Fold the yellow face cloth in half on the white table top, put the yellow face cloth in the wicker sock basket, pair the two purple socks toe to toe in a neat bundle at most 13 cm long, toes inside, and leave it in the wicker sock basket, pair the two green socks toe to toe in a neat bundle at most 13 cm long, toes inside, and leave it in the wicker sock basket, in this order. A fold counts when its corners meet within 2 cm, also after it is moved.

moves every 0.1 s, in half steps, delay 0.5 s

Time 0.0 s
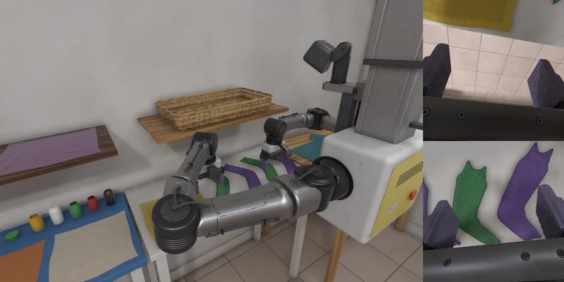C524 R564631477500600500413500450094e630595524 L490623427500600500586500550094e474589348

hold
R507502489 L500508500
R518508473500498500500 L503522501500502500500
R525510475502488499500 L515530508501512502500
R527508493504476501500 L531528517503524503500
R527506510504470501500 L541522528503532503500
R527506518504466501497 L547520533504534505497
R527506523506466500500 L553518537504534505500
R529506528506466500492 L559516543503534503492
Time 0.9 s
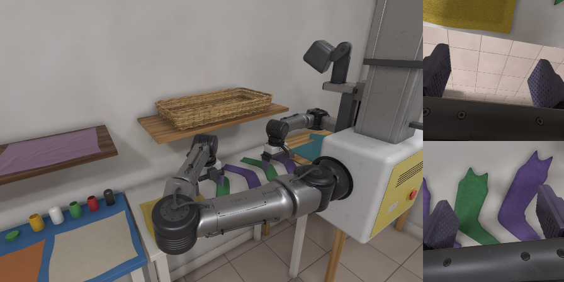C524 R567632473500600500415500447094e630595524 L492626427500600500588500547094e474590348

R533504535504468501500 L565510554501534504500
R535502541504470501496 L570508563504532505490e488498603
R536502545506470498500 L576506569504530505500e492494615
R536502545506468498495 L576506569503530503495e502494620
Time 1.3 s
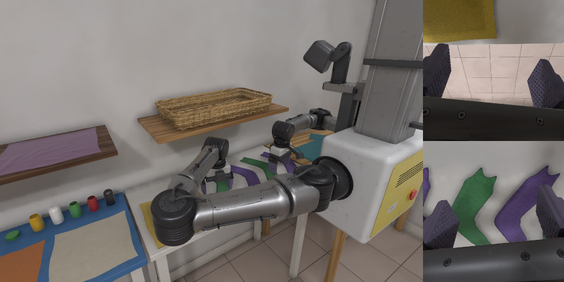C524 R573634476499600504430502429094e636596526 L501631434497600503597503525094e472590357

R537502547504468501500 L577506571503532503500
R537502547504470501495 L577506571503532503496
R537500547506470500500 L577504571503532503500
R536502545506470500500 L576506569503530503500
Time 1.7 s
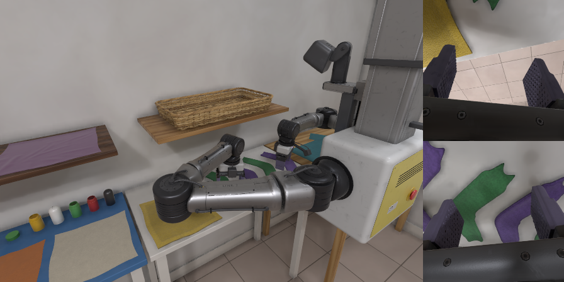C524 R580634484497600508449505414082e647595529 L516633447494600506600506501082e469590379

R532502540504472501500 L567504560503526503500
R525502532503478501500 L551504546501522504500
R515500518502488499500 L530502528501514502500
R504500507502496499497 L512500511502506499497
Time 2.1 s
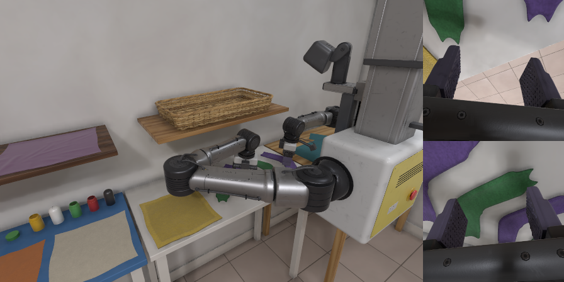C524 R588635494495599511470509405072e660595531 L533634462494599509597508478073e473590405

R500500500500500500497 L501500502
R499500498500500500497 L499500498500500500500
L500500500
hold
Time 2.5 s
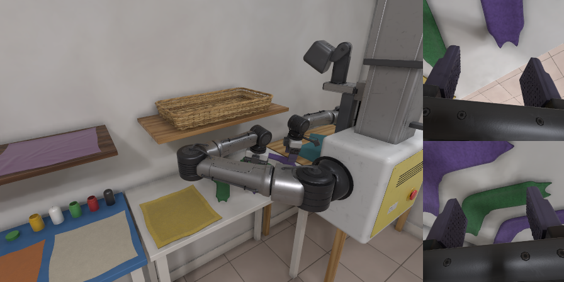C524 R594635501493599512485511402072e670595531 L544635472493599512592511463073e479591421

hold
hold
B500502500
B500509500
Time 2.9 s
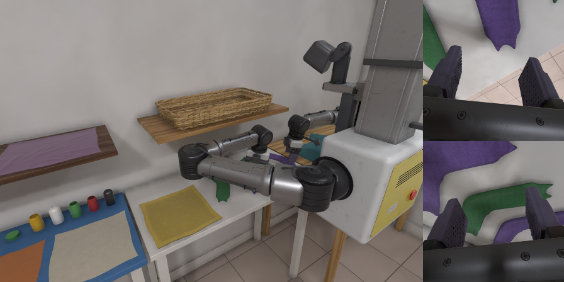C524 R594635501493599512486511402069e670595531 L544635472493599512592511462070e479591421

B500518500
B500527500
B500535500
B500543500
B500550499
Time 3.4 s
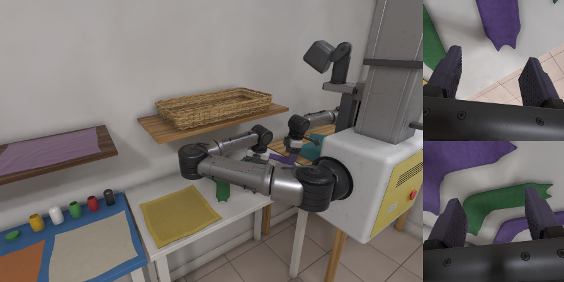C524 R593635501493599512486511402069e669595530 L544635472493599512592511462070e478591421

B500556499
B500561500
B500565500
B501569499
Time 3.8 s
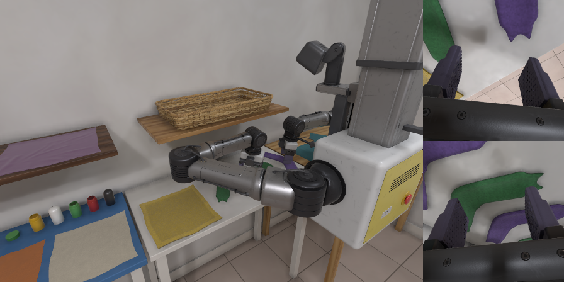C524 R583635495493599512486511402069e657595523 L533635466493599512592511462070e466591414

B501571499
R498500501 B500572500
B499571500
B500570499
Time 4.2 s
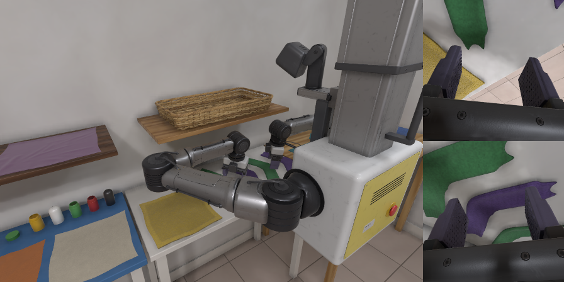C524 R561635482493599512486511402069e635595510 L512635454493599512592511462070e444591401

B500567499
B500564500
B500559500
B500554500
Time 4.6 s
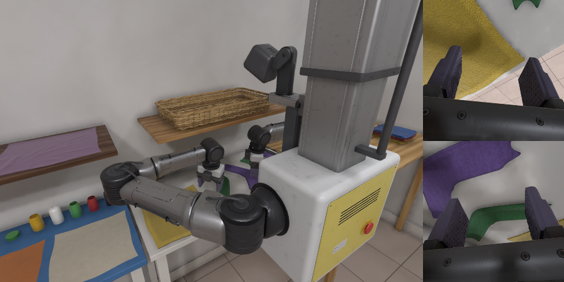C524 R535635467493599512485511402069e608595495 L485635439493599512592511462070e418591386

B500547500
B500539500
B500532499
B500524499
